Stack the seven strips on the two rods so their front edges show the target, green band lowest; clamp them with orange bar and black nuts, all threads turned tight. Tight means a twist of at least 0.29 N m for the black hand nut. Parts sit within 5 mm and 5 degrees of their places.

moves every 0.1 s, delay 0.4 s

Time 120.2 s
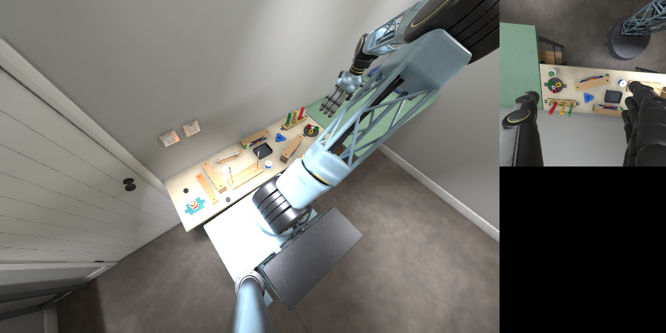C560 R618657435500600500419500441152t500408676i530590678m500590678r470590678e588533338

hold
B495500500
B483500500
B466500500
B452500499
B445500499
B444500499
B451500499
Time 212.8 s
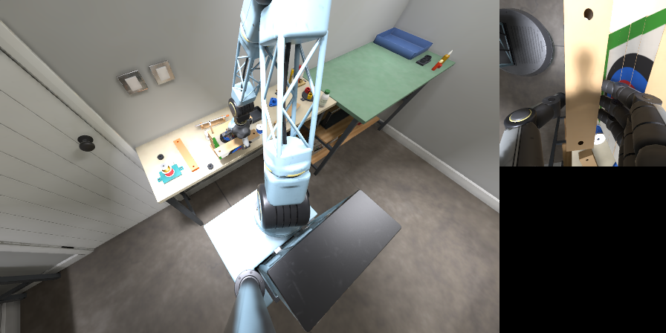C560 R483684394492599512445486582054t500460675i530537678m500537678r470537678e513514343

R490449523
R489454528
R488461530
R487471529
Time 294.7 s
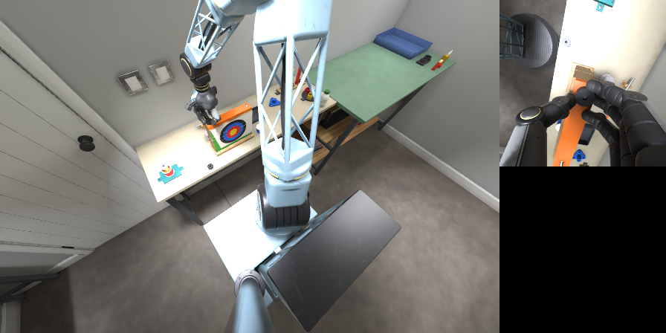C560 R449654402498600502431498572027t500478674i530514675m500528678r470509674e510511335

Rt500512496r500502501
hold
Ri500504501
R500500502500506500500t500511496
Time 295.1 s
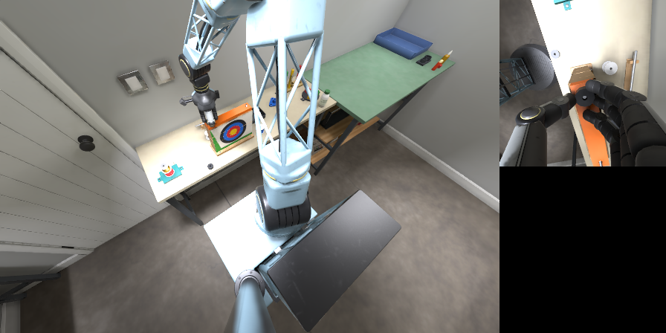C560 R449654401499600503469497595027t500477675i530513675m500528678r470512674e506510332

R500500501500514500500
R500500501500520500500
R500500501500521500500
R500500501500517500500
hold
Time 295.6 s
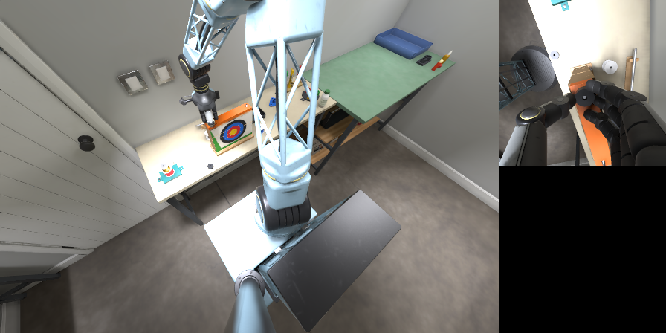C560 R449654401499600503472497596028t500477675i530513675m500528678r470514675e506510332

hold
hold
R501500502500501500500t500506498i500503501m500491498
R501500502500498500500t500501500i500501500m500499500
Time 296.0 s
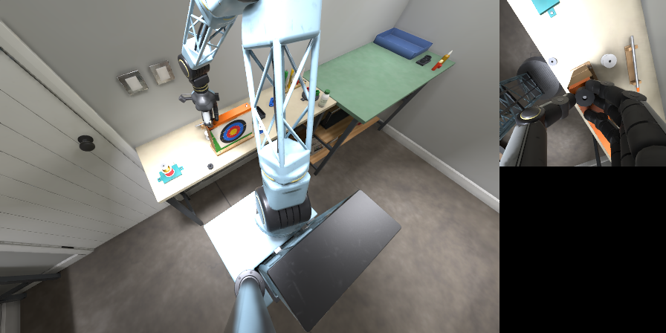C560 R449654401500600503494497600028t500477675i530513675m500528679r470514675e505510331

R501499502500497500500t500499500m500501500
R501499502500496500500r500501500
R501499503500490500500t500499500i500502500m500501500r500502500e506501504
R501499503500481500500i500503500m500501500r500503500
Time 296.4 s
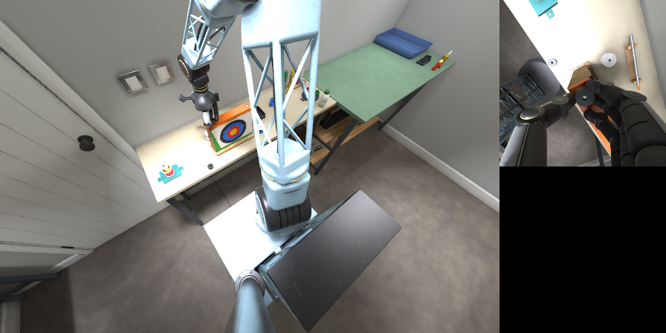C560 R449654401500600503494497600029t500476675i530513675m500528679r470514675e504510331

R501499503500469500500t500496499i500507500m500505499r500505500
R500499503500459500500t500491500i500518502m500507500r500514502
R499500503500454500500t500489500i500521503r500515502
R499500503500454501500t500499501i500506503m500498500r500504503
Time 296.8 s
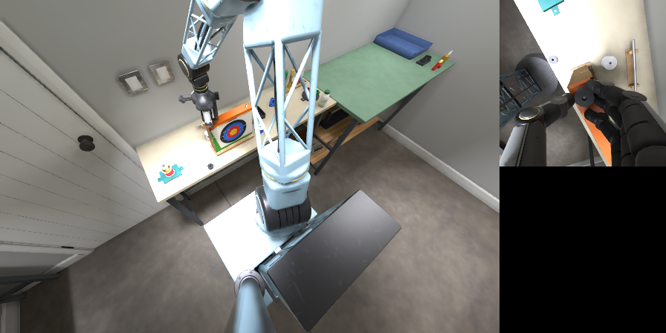C560 R449653401500600502482498598033t500474675i530513675m500530679r470515675e505510332

R499500502500460501500t500505501i500499502m500492500
R499500502500469500500t500511501i500491501m500489500r500497501
R499500501500482500500t500505500i500495500m500488500r500495500
R499500501500493500500t500505500i500494500m500494500
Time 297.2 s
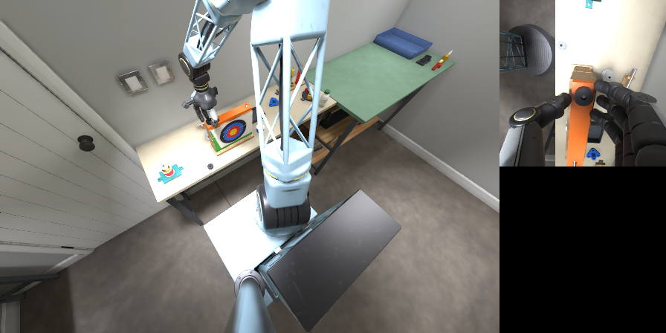C560 R448653402499600502432498574046t500466675i530531677m500536679r470527677e509511335

Rt500509497i500496498m500496498r500495498
Rt500520492i500491497m500491496r500491497
Rt500525489i500489496m500487495r500489496
R499500499500501500500t500521491i500493497r500492497
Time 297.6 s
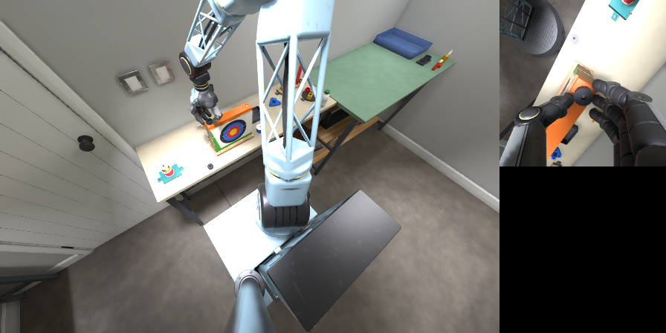C560 R448653403498600501410498544031t500472676i530524678m500526679r470523678e512512337

R499500500500504500500t500520492i500495498m500484495r500495498
R498500500500509500500t500518494i500496499r500498500
R499499499500518500500m500484496
R499499499500528500500t500517494r500500501
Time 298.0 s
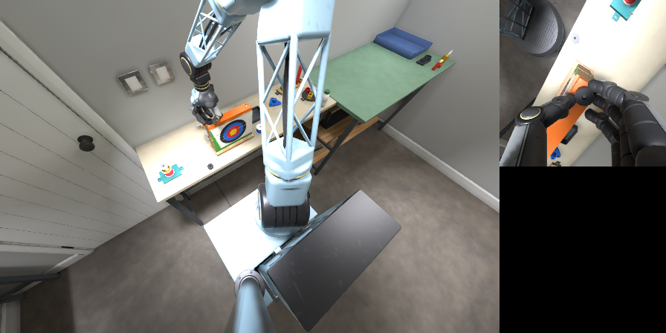C560 R448654403498600501410498544028t500477675i530517676m500528678r470514675e512512337

R499500498500538500500t500516494i500498500m500485496r500501501e492497493
R499500498500544500500t500513495i500501500m500486496r500502501
R500500499500542500500t500511496i500504501m500489497r500503501
R500500500500535500500t500509497i500508502m500489497r500504501
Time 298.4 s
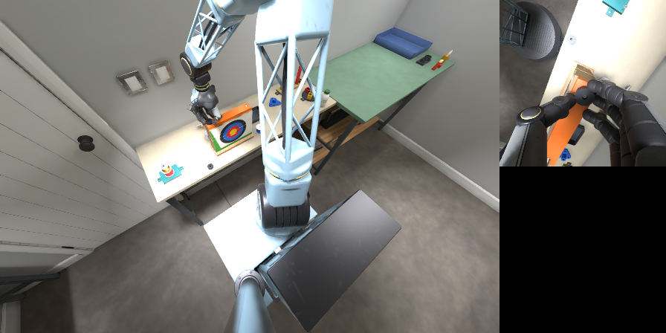C560 R449654402498600501418498558027t500477675i530516676m500528679r470511675e511511336

R500500501500522500500t500508498m500490498
R500500502500511500500m500487497
Rm500486496
Rm500487496
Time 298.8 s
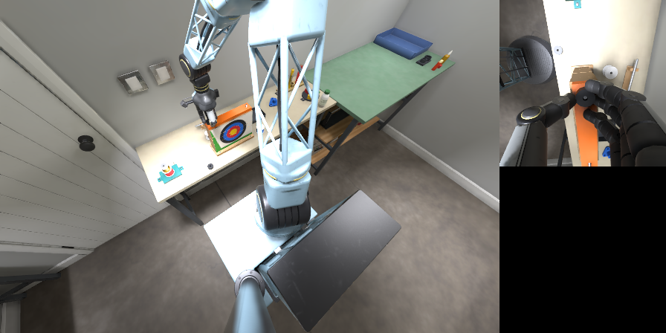C560 R449654401499600502459498591028t500477675i530512675m500529679r470513676e508510334

Rt500508497r500501500
R500500502500505500500
R500500501500513500500
R500500500501519500500t500510497i500499500m500488497r500499500
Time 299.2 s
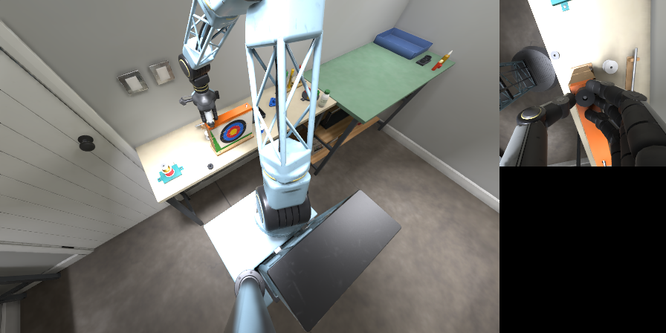C560 R449654401500600502471498596028t500477676i530513675m500529679r470515676e506510333

R499500500501520500500t500512496i500497500m500488497r500498500
R499500500500515500500t500513495i500496499m500487496r500497499
R498500501500508500500r500498499
Rt500511496i500498499m500488497r500500499
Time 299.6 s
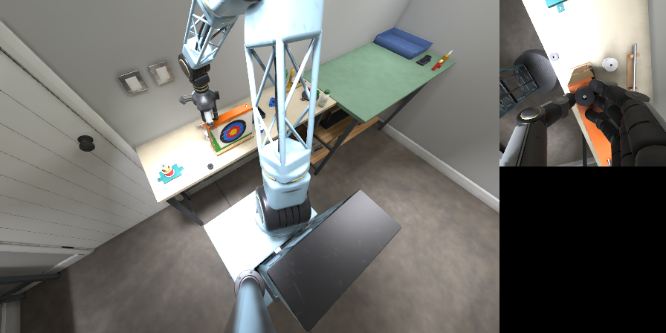C560 R449654401500600502481498598028t500476676i530519677m500528678r470516676e506510332

Rr500501500
Ri500499500m500489497
Rt500508498m500491498
R498499502500499501500t500503499m500497499
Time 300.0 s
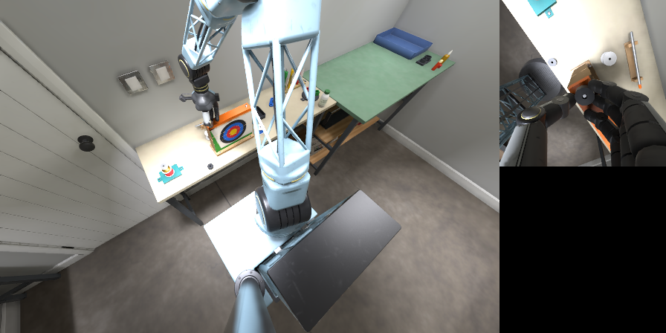C560 R449654401501600502497498600027t500477675i530517676m500527678r470513675e504510331

R498499502500497501500t500499500i500500499m500501500
R499499502500496500500i500501500
R499499501501495500500i500502500m500501500r500501500
R499499501501489500500t500500499i500502500m500501500r500502500
R499499502500481500500t500498500i500504500m500503500r500503500
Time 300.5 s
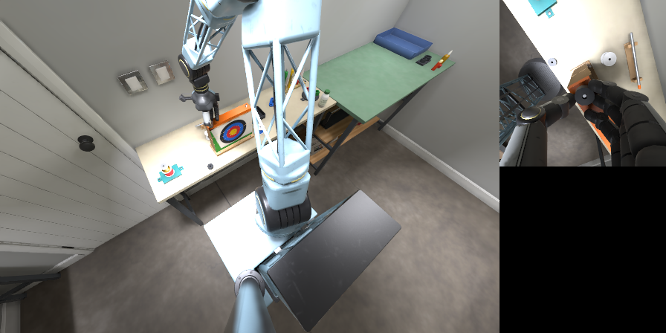C560 R449654401500600502495498600029t500476676i530518677m500528678r470514675e504510331

R499499503500469500500t500494500i500509501m500507500r500510501
R499500503500460500500t500490500i500512501m500508500r500514502e512502509
R499500502500455500500t500490500i500510501m500505500r500514502
R499500502500454500500t500500499i500501501m500498500r500503502
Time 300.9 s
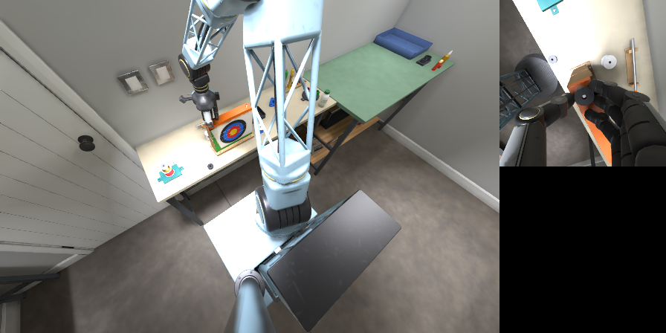C560 R449654401500600503483497598032t500474676i530519677m500529679r470515675e505510331

R498500503500459500500t500507500i500496501m500493500r500497501
R499500502500468500500t500512500i500492500m500489499r500496500
R500500501500481500500i500495500m500488499r500495500
R500500500500492500500t500504500i500495500m500494500r500495500
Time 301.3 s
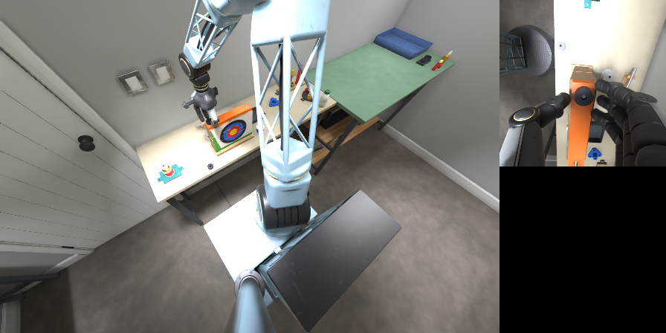C560 R448654402499600502434498575048t500465676i530530678m500536679r470529677e509510334

Ri500499500m500499500r500499500
Rt500513495i500494498m500493497r500495498
Rt500524490i500490496m500488495r500491496
R500501500500501500500t500526489i500488496m500486495r500489496
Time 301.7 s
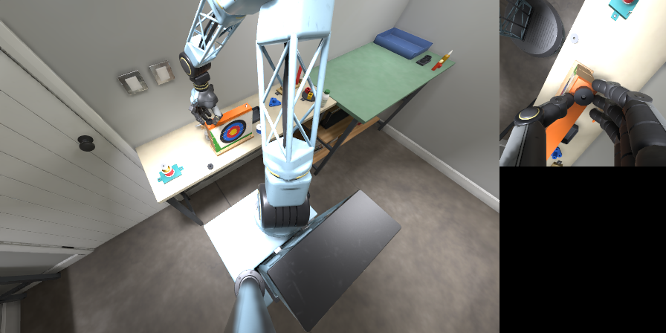C560 R448654403498600501410498544031t500473676i530524678m500527678r470524678e512512337

R499500500500503500500i500491497m500484495r500491497
R498500500500508500500m500482495
R498500500500517500500t500521491r500498500
R499500500500526501500t500520493i500496499r500500501
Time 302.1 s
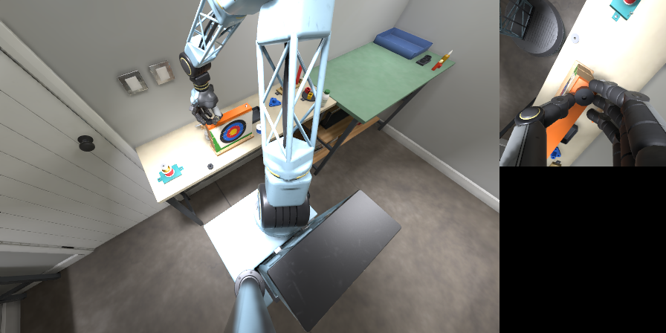C560 R448654402498600501410498544028t500476675i530517676m500528678r470517676e512511337

R499500499500537501500t500518493m500484496r500501501
R500500499500544500500t500517494i500499500r500502501
R499500500500543500500t500515495i500502501m500484496r500502501
R500500501500536500500t500513495i500506502m500487497r500503501
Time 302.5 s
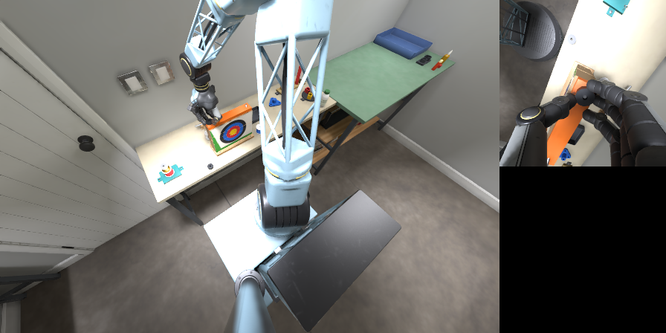C560 R449654402498600502418498557027t500478675i530514675m500528678r470511674e511511337

R500500502500523500500t500512496i500507503m500484496r500503501e497500498
Rt500510497i500509503m500485496r500503501
R500499503500504500500t500509497i500510503r500503501
Rt500509497m500486496
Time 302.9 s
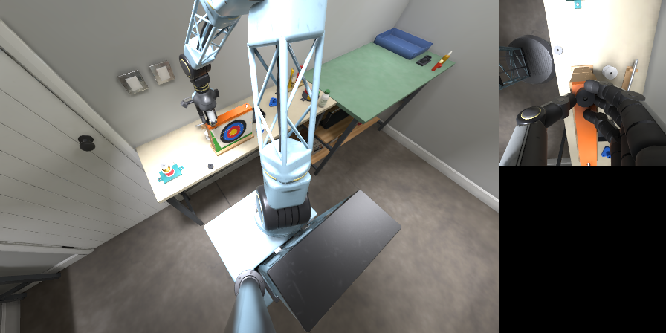C560 R449654401499600502458497591028t500478675i530510674m500529679r470513675e507510333

Rt500508497i500511503r500502500
R500500503500506500500
R500500502500514500500i500509503
R500500501500520500500t500510497i500507503
R500500501501521500500t500512496i500507503m500485496r500499500
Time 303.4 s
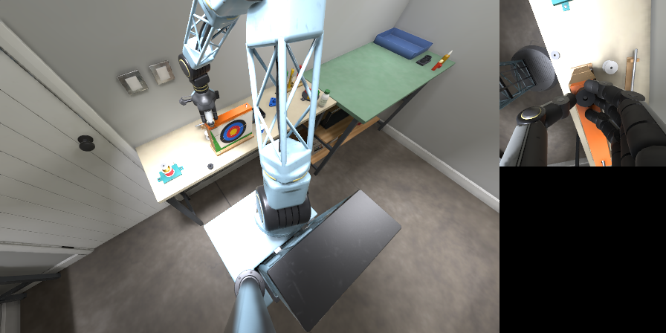C560 R449654401500600502470498595028t500477675i530511675m500529679r470516676e507510333

R501500502501517500500
Ri500501500m500486496
R499500502500504500500t500512496i500498499
hold
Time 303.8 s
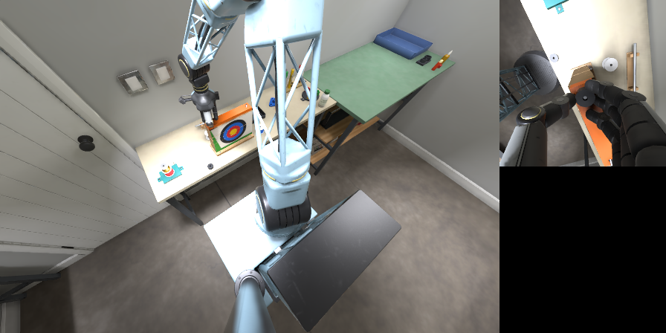C560 R449654401500600502483498599029t500477675i530512675m500529679r470517676e506510332

hold
R499499502t500507498i500499500m500493498
R499498502t500501500i500501500m500499500
Rt500499500m500501500r500501500
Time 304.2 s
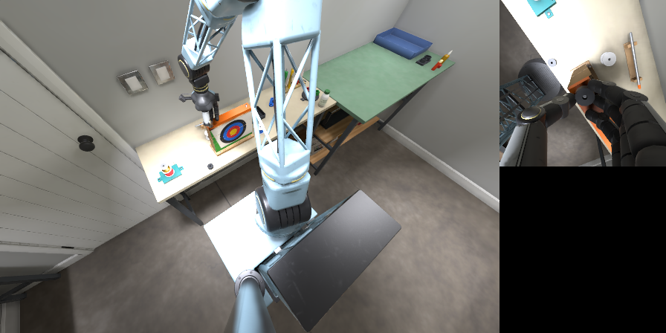C560 R449654401500600503497497600028t500477675i530517677m500528679r470516676e505510331

R499497502
Rt500500499i500502500m500501500r500502500
R500498501t500500499i500502500m500501500r500502500
Rt500497499i500505500m500504500r500505500
Rt500493500i500511501m500507500r500511501
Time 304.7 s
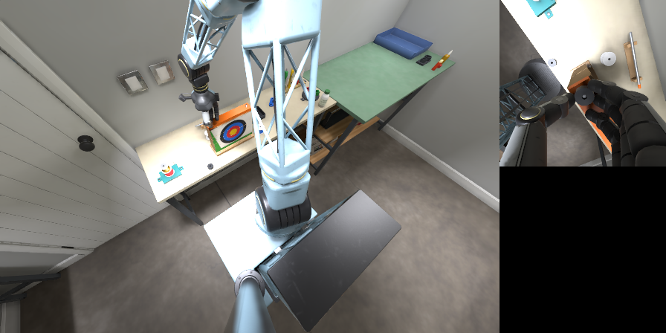C560 R449653401501600503497497600031t500474676i530517677m500529679r470517676e505510331

R500500500t500489500i500514501m500508500r500514502
Rt500492500m500505499
Rm500501499r500507501
Rt500499500i500503500r500504500
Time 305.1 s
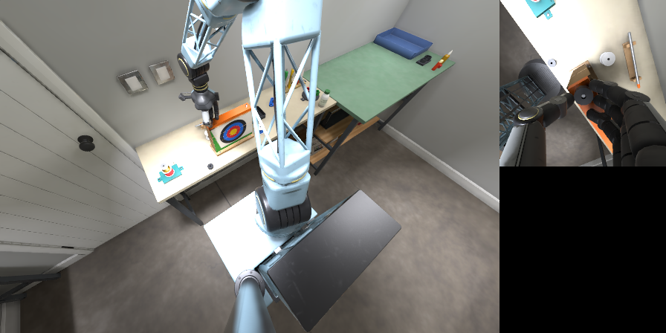C560 R449653401500600503498497600036t500472676i530521677m500531679r470520676e505509331

R500497499500499500500m500498500
R500491499m500498500
R499483493500495500500
R498477483500488500500
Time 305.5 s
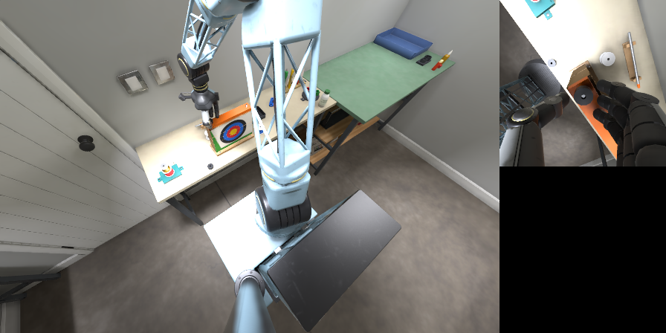C560 R449653401500600503498497600050t500463676i530533678m500536678r470532678e505509331

R495480471499481500500
R492489462499474500500
R490502459499471500500
R490514461500470500500
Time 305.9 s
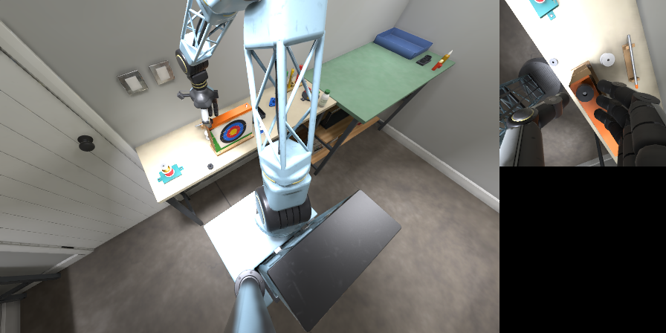C560 R449649399500600503493497600048t500464676i530534678m500535678r470534678e506508328

R490528466500470500500
R491541472499470500500
R493551479499470500500
R495555484499472500500e488515542
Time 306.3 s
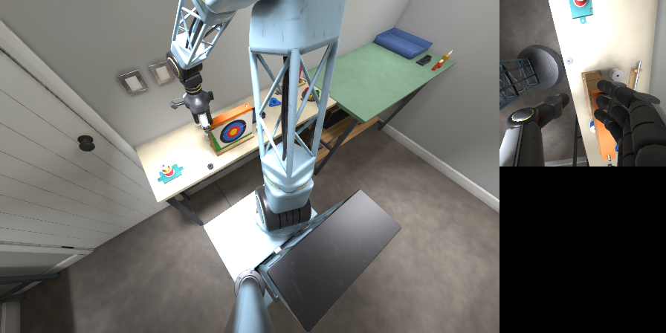C560 R446646385499600502459497591048t500464676i530534678m500535678r470534678e508505318

R496555487500473500500
R497556490500475501500
R497556492500477501500
R498555492500479501500
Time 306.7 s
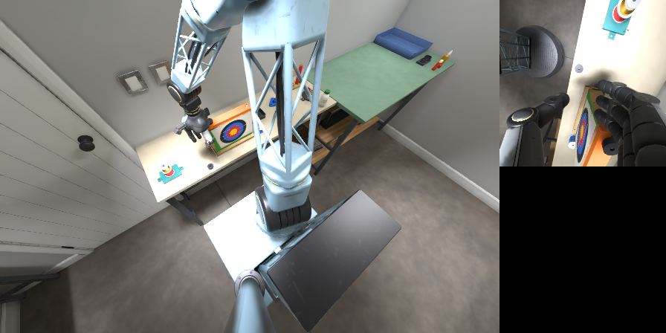C560 R442663374499600501425498566048t500464676i530534678m500535678r470534678e505507323

R498549494501483501500
R499542495501488500500
R499531497501493500500
R500520499
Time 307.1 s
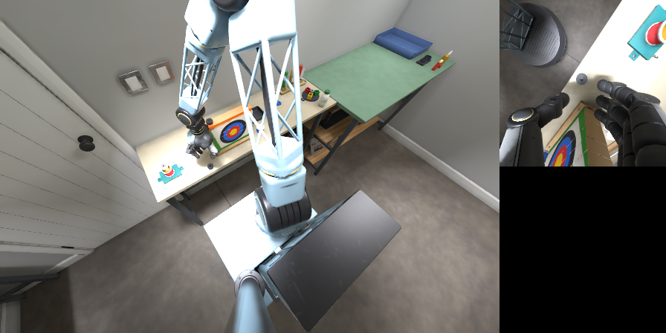C560 R441685370498600500407498537048t500464676i530534678m500535678r470534678e497516342

R500510500
R501504500
hold
hold
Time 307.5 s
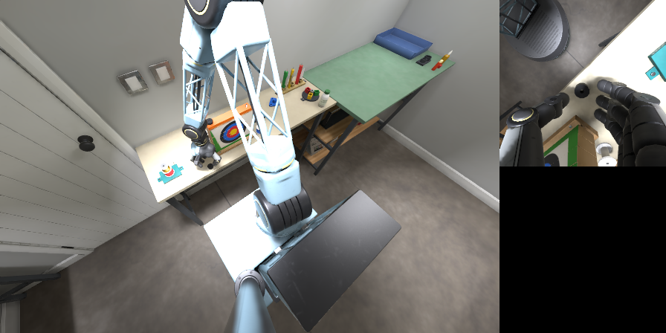C560 R440701368498600500402498522048t500464676i530534678m500535678r470534678e486525352

hold
R501505500
R501511500
R501517501
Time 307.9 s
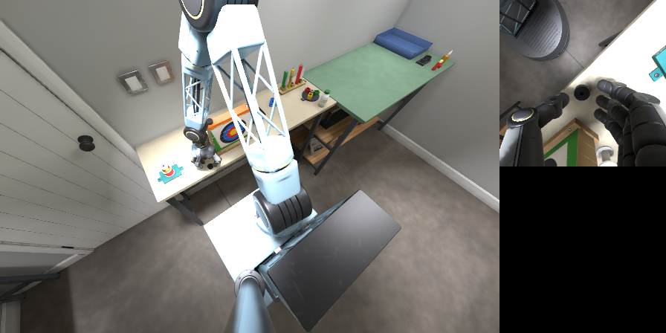C560 R440703368498600501402497522048t500464676i530534678m500535678r470534678e483527353

R500519501t500501500i500499500m500498500r500499500
R500517500t500505500i500495500m500495500r500495500
R500512500t500508500i500492500m500492500r500492500
R500506500t500506500i500496500m500495500r500491500
Rt500504500i500496500m500495500r500496500
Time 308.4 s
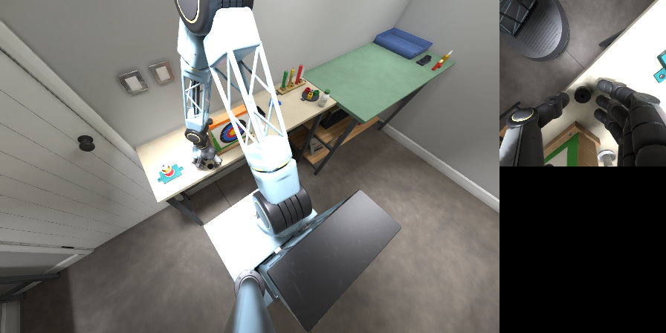C560 R441706368498600500403498522048t500464676i530534678m500535678r470534678e480529354

Rt500504500i500496500m500496500r500496500
Rt500505499i500498500m500497500r500499500
Rt500516495i500493498m500492498r500493498
Rt500526490i500488496m500487496r500488496
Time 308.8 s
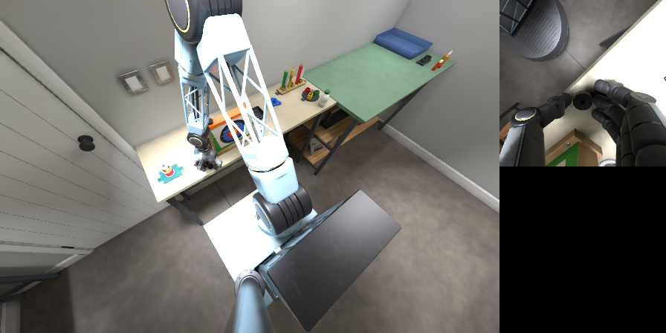C560 R441711368498600500403498522036t500469676i530528678m500528678r470528678e475532356

Rm500486495r500488496
Rt500519493i500492498m500481494
Rt500511496i500498500m500482495r500497500
R500497500500499500500t500504500i500502502m500483497r500502502
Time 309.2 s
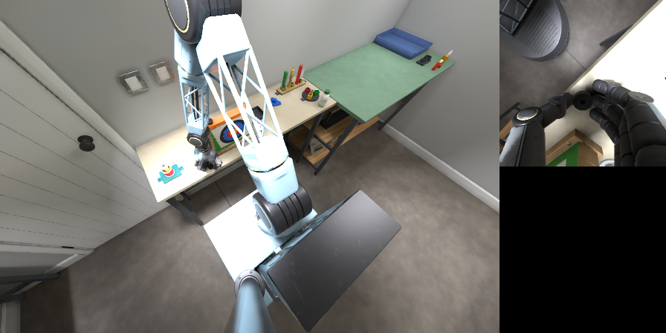C560 R441712368498600500403498522031t500472675i530525677m500527678r470524677e475532356

R500491500t500502500i500505502m500485497r500505502
R503480502500497500500t500500501i500505502m500487497r500506502
R508469505500493500500t500499500i500505501m500489497
R512462509500488500500t500499501i500505502m500491498r500505502
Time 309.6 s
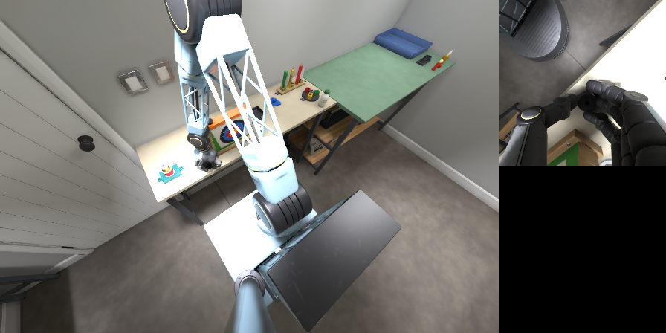C560 R441712369497600501403497522029t500480673i530514674m500532679r470513674e475532356

R515464511500484500500t500499500i500504501
R516467512500482500500i500503501m500493499r500503501
R517470513499481499500m500495498
R518471515499480499500m500494498
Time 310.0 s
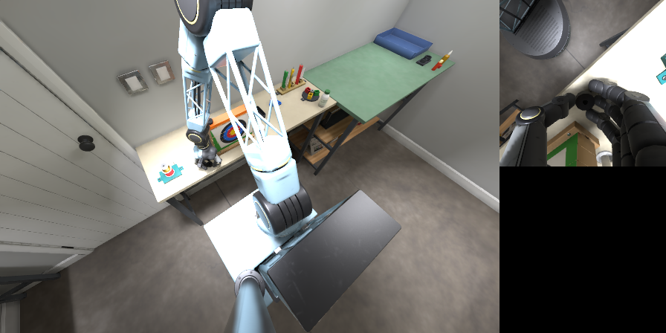C560 R442705369498600501402497517030t500476675i530519676m500530679r470518676e483528354

R519473515500479499500t500504499
R520473515500479500500t500506499i500499500m500493499r500499500
R520473515500478500500t500507498r500498500
R521474516500477500500t500507498i500498499m500493498
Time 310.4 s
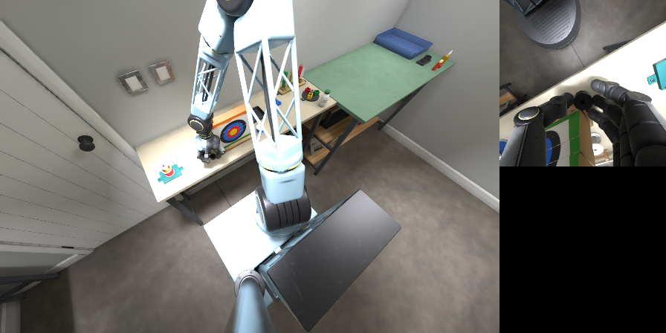C560 R448691374498600501400498494031t500472676i530523678m500527679r470521678e501521352

R521474517500477499500t500506498m500493498
R521474518499476499500t500504499i500499500
R521473520499475499500t500502500i500501501m500494499r500501500
R523473521500475500500
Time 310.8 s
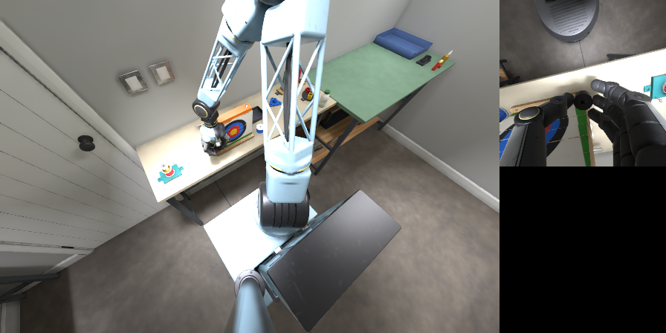C560 R456680380498600500406498465031t500473676i530522678m500527679r470521678e517517348

R524472524500473500500
R524470526500471500500t500502499i500501500m500495499r500501500
R525469532499469500500r500501500
R526468537499467499500i500501500m500496499e537509504
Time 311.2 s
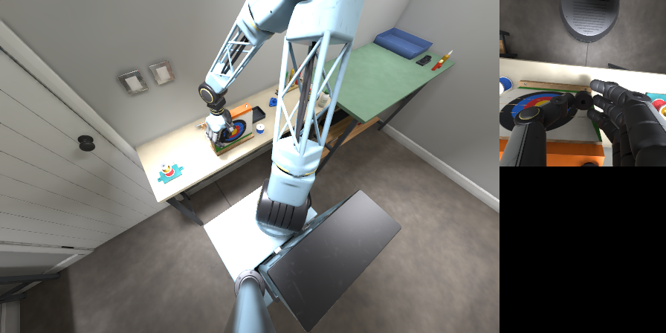C560 R464669387499600499423499436031t500473676i530521677m500527679r470520678e530515344

R526469541500466499500r500501500
R524471544500467500500t500503499m500495498
R523474545499468500500t500504499i500499500m500494498r500499500
R522477546499468500500t500505499m500493498
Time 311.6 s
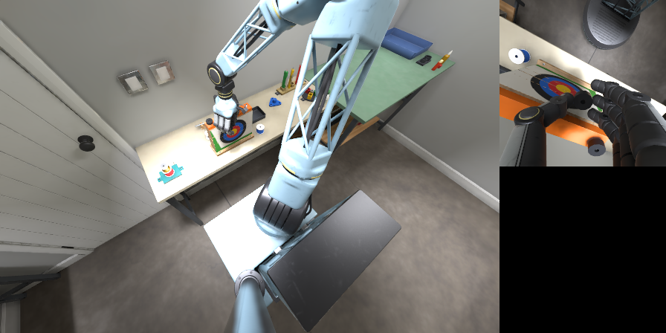C560 R474657397499600499454498411031t500472676i530523678m500527679r470521678e542515341

R520485542500470500500t500506499
R517493536500474500500
R514504528500479500500t500504499m500494499
R511514523500483499500t500503499m500495499
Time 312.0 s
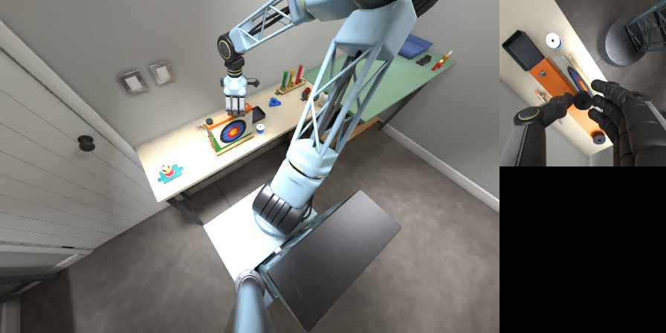C560 R484645414500600498499498400031t500472676i530523678m500527678r470522678e557521345

R507518515500488499500i500501500r500501500
R503515507501494500500t500502499m500495499
R500509501501498500500
R500504499i500501500
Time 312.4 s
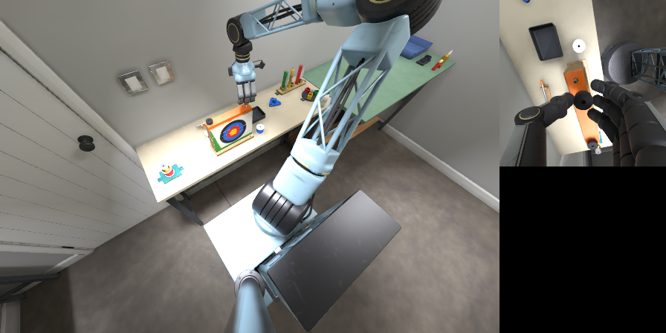C560 R491641429501600497535497406031t500473676i530522678m500527679r470521678e566530354

hold
Rt500504499i500499500m500494498
Rr500499500
Rt500505499m500493498
